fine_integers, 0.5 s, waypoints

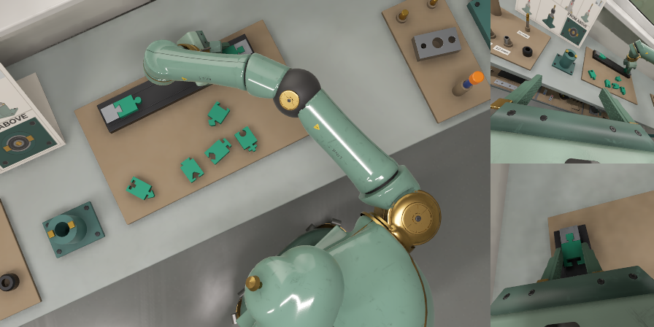R 645 -239 52, -19 -65 -74, -96 29 0, 36. L 366 378 232, 76 -34 -55, -22 -94 27, 110. Base. Camera 308 -3 1363, 9 -7 -99, -68 -73 -1
64538,-23909,5196,14831,-19938,5830,3602,36581,37803,23175,24945,-1011,12529,11000,0,0,0

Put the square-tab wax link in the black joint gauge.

64506,-23883,5016,14856,-19951,5829,5202,36641,37776,23123,24938,-1025,12486,11000,30,18,10
